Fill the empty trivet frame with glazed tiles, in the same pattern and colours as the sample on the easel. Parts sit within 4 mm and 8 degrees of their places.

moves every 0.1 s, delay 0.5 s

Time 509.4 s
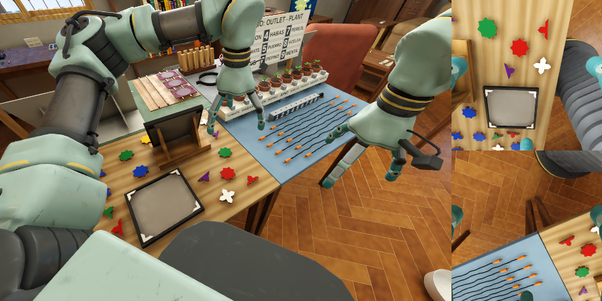C547 R571577311500600499408500539142t500418647i571541647m429541647e623533268 L506574351500600500592500461127t500572647i562464647m438464647e437528342 E523547

L453491559501498500500t500493500i490506500m510506500
L454491559t500492500i490506500m510506500
L454491559501498500500t500492500i490506500m510506500
L454491558t500491500i496502500m504502500
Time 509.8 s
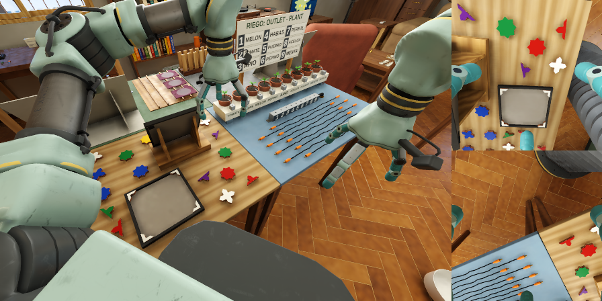C547 R571577311500600499408500539142t500418647i571541647m429541647e623533267 L495572366500600499593500462106t500564647i551471647m449471647e430526340 E523547

L457491554t500491500i496502500m504502500
L462492547501499501500t500492500i497502500m503502500
L472494536501499501500t500498499i495503499m505503499
L481495524t500487497i480511494m520511494
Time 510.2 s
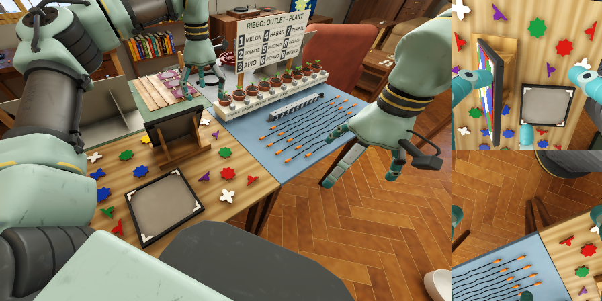C547 R571577311500600499408500539142t500418647i571541647m429541647e623533267 L480570386500600499593499464083t500555647i540477647m460477647e428524339 E523547

L490497512t500497500i498501500m502501500
Lt500486498i488507497m512507497
Lt500501501i510495502m490495502
L500498498501500500500
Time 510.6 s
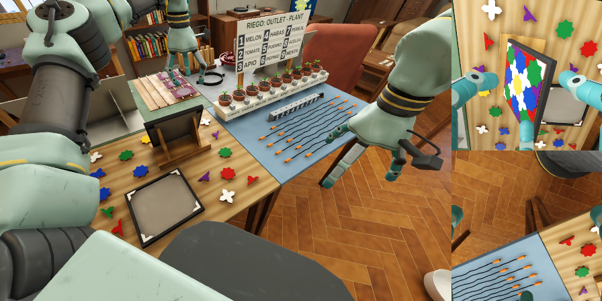C548 R571577311500600499408500539142t500418647i571541647m429541647e623533267 L467568402501600499594499465070t500546647i536479647m464479647e436522340 E523547

hold
Li505497501m495497501
L499500497500499500500t500502501m497498501
L496502495500498500500t500502500
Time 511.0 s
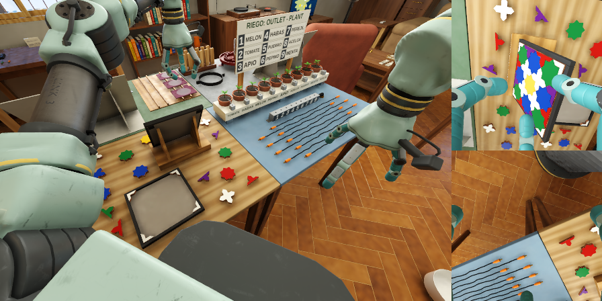C548 R571577311500600499408500539142t500418647i571541647m429541647e623533267 L464567406500600500594500466047t500536645i526485645m474485645e440522341 E523547

L487508491500493500500i501499500m499499500
L474516485500486500500
L460525479500478500500
L448533472500472500500
